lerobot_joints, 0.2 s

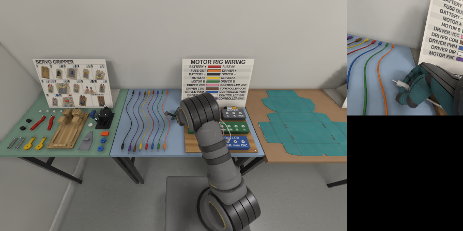R joints -27 46 -12 108 4 -18 52, 561 159 0, 20 44 -87, 91 -41 0, 4, tips 15 26 91, 15 48 93, 5 36 62. Torso joints 557. Base. Head 0 52. Camera 15 159 702, 62 0 -79, 0 -100 0
{"j1.pos": -27.0, "j2.pos": 45.6, "j3.pos": -11.7, "j4.pos": 108.5, "j5.pos": 4.1, "j6.pos": -18.4, "j7.pos": 52.0, "grip.pos": 5, "thumb_x.pos": 14.5, "thumb_y.pos": 25.5, "thumb_z.pos": 91.0, "index_x.pos": 15.2, "index_y.pos": 47.9, "index_z.pos": 92.6, "middle_x.pos": 5.1, "middle_y.pos": 36.3, "middle_z.pos": 62.2, "t1.pos": 557.1, "forward.pos": 0.0, "left.pos": 0.0, "turn_left.pos": 0.0, "pan.pos": 0.0, "tilt.pos": 52.0}

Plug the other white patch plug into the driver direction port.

{"j1.pos": -27.0, "j2.pos": 45.6, "j3.pos": -11.7, "j4.pos": 108.5, "j5.pos": 4.1, "j6.pos": -18.4, "j7.pos": 52.0, "grip.pos": 0, "thumb_x.pos": 14.7, "thumb_y.pos": 26.9, "thumb_z.pos": 90.9, "index_x.pos": 16.2, "index_y.pos": 43.2, "index_z.pos": 91.8, "middle_x.pos": 5.0, "middle_y.pos": 37.1, "middle_z.pos": 62.8, "t1.pos": 557.1, "forward.pos": 0.0, "left.pos": -0.1, "turn_left.pos": 0.0, "pan.pos": -0.1, "tilt.pos": 52.0}
